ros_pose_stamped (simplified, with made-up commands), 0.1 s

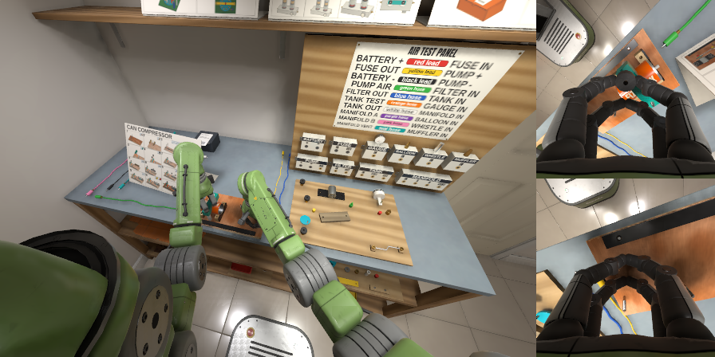R 476 159 32, 0 1 -100, 29 96 1, 0, tips 18 -4 145, 18 5 145, -18 5 145, -18 -4 145. L 466 346 125, 0 0 -100, 69 72 0, 20, tips 18 18 147, 18 -18 146, -18 -6 142, -18 6 142. Base. Camera 106 18 740, 66 15 -74, 23 -97 0
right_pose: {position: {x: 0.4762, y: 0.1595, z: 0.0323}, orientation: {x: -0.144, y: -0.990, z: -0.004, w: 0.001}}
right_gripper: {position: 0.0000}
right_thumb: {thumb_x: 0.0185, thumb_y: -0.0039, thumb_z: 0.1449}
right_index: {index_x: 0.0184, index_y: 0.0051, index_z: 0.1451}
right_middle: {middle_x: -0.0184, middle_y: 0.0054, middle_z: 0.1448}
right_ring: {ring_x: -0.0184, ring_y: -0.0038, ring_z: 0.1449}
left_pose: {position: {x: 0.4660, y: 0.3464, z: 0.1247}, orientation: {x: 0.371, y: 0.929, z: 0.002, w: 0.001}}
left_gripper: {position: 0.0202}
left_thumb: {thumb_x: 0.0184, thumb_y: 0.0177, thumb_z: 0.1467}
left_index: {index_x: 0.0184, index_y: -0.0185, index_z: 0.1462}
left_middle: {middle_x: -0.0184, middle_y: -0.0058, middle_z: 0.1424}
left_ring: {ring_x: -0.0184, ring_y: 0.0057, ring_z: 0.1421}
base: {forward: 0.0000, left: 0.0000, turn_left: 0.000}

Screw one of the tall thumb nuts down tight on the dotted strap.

right_pose: {position: {x: 0.4755, y: 0.1565, z: 0.0188}, orientation: {x: -0.145, y: -0.989, z: 0.001, w: 0.000}}
right_thumb: {thumb_x: 0.0184, thumb_y: 0.0219, thumb_z: 0.1297}
right_index: {index_x: 0.0184, index_y: -0.0310, index_z: 0.1199}
right_middle: {middle_x: -0.0184, middle_y: -0.0297, middle_z: 0.1207}
right_ring: {ring_x: -0.0184, ring_y: 0.0311, ring_z: 0.1207}
left_pose: {position: {x: 0.4591, y: 0.3422, z: 0.1239}, orientation: {x: 0.593, y: 0.805, z: 0.000, w: 0.000}}
left_gripper: {position: 0.0051}
left_thumb: {thumb_x: 0.0184, thumb_y: 0.0026, thumb_z: 0.1406}
left_index: {index_x: 0.0184, index_y: 0.0020, index_z: 0.1382}
left_middle: {middle_x: -0.0184, middle_y: 0.0027, middle_z: 0.1384}
left_ring: {ring_x: -0.0184, ring_y: -0.0013, ring_z: 0.1391}
